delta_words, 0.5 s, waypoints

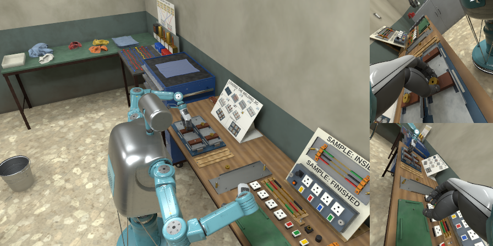R 219 1007 820, 6 97 25, 20 -26 94, 22, tips 15 29 124, 22 65 125, 4 65 125. L -29 1135 1561, 1 100 -1, -57 1 82, 18, tips 16 -30 124, 24 -62 125, 7 -64 125. Base. Camera 1198, -2 57 82, 100 4 0

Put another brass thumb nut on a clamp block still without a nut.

R right 0 open 1t500500500i500500500m500500500 L right 1 down 1 cw 68 close 15t503470487i497516494m499516493 B500500500
